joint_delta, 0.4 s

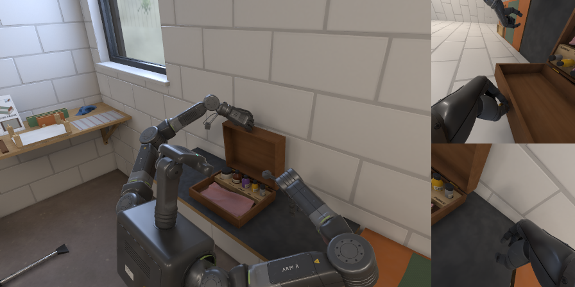R joints 136 47 -105 113 81 -74 67, 523 -170 153, 0 0 -100, 100 2 0, 13, tips 15 27 125, 15 66 126, 6 43 74, -10 40 66, -22 39 59. L joints 131 41 -88 68 118 -60 -76, 673 193 338, 76 0 -65, 0 100 -1, 0, tips 15 -39 124, 17 -50 125, 6 -43 68, -10 -41 61, -22 -40 55. Torso joints 160. Base. Camera -236 -556 861, 60 65 -46, 72 -69 -3

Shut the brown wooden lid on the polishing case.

R496498498496498503499499t500500500i500500500m500500500r500500500l500500500 L526611493707493499599500t501489496i502511496m500500497r500500497l500499498 T501 B500500500
